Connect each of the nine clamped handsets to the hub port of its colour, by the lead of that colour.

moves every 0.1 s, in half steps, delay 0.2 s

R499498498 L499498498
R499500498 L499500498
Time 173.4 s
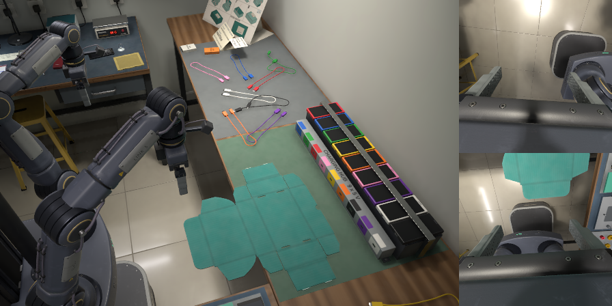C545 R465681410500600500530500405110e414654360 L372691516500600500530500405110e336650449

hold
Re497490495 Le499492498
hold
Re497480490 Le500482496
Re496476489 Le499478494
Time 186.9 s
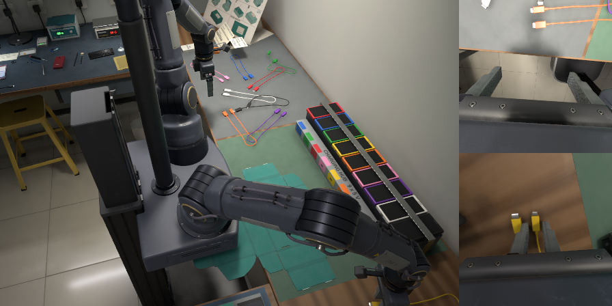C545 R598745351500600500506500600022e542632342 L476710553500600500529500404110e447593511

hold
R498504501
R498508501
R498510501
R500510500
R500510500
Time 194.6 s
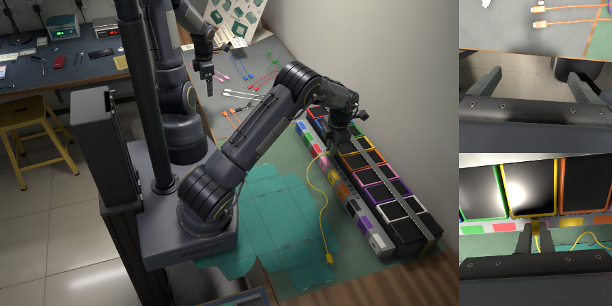C545 R587728476500600500528500404012e541625431 L476710554500600500529500404110e447593511

hold
hold
hold
R502498496
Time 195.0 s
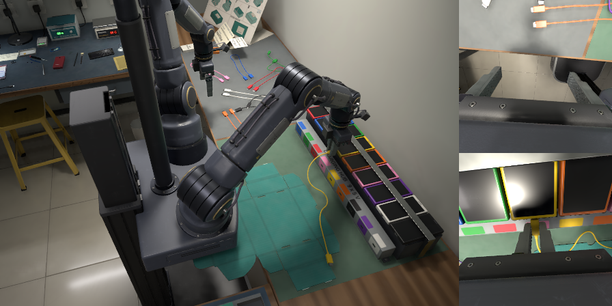C545 R588728476499600499528500404012e541626431 L476710554500600500529500404110e447593511

R494500494
R491500494
hold
hold
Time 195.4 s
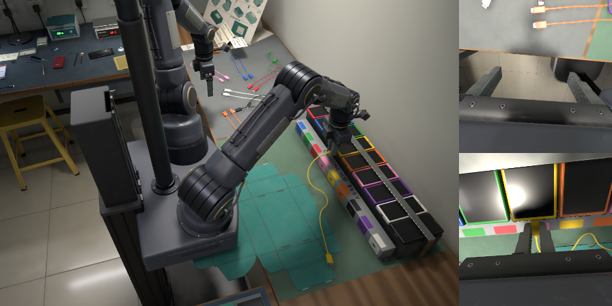C545 R588728476502600500528500404012e540625431 L476711554500600500529500404110e447593511

R498498497500500500500
hold
hold
hold
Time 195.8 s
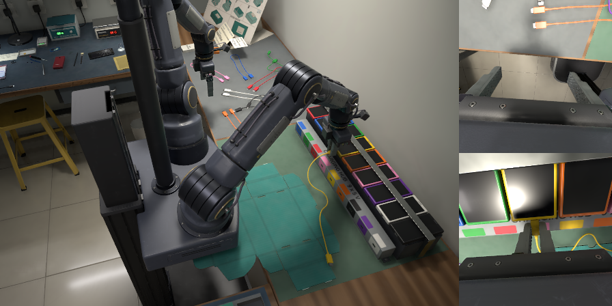C545 R588728476502600501528500404012e540624431 L476711554500600500529500404110e447593511

R499498498
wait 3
R499498498502500499511
hold
hold
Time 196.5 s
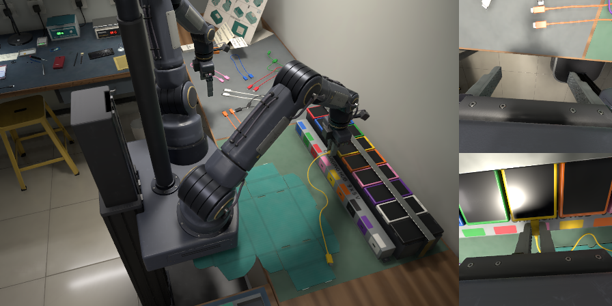C545 R588728476502600501528500404012e540624431 L476711554500600500529500404110e447593511

hold
hold
R495486491498502501500
R489466481
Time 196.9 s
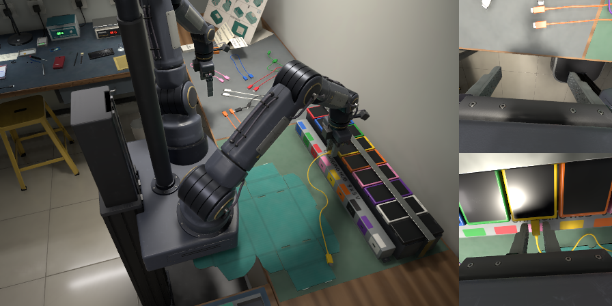C545 R588728476503600501528500404023e540624431 L476711554500600500529500404110e447593511

R487460459499516503500
R485470429501536502503
R485484409500554500500
R482494404500562500500
